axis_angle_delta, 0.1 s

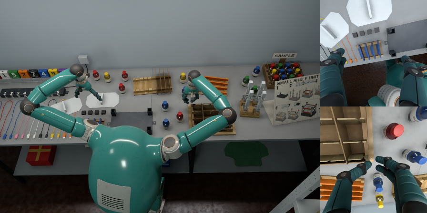R 495 -245 119, -2 7 -100, -28 96 8, 8, tips 0 -13 145, 12 12 146, -12 12 146. L 294 326 248, 0 0 -100, 0 -100 0, 126, tips 0 75 145, 12 -74 147, -12 -74 147. Base. Camera -523 -407 1551, 54 19 -82, 26 -96 -5

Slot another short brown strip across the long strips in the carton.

right position: 3.6 4.1 0.0; rotation: -0.28 -0.56 0.78 1.2; gripper: 0.8; thumb: 0.0 0.0 0.0; index: 0.0 -0.1 0.0; middle: 0.0 -0.1 0.0
left rotation: -0.96 0.16 -0.21 0.1
base: 0.0 0.0 0.0
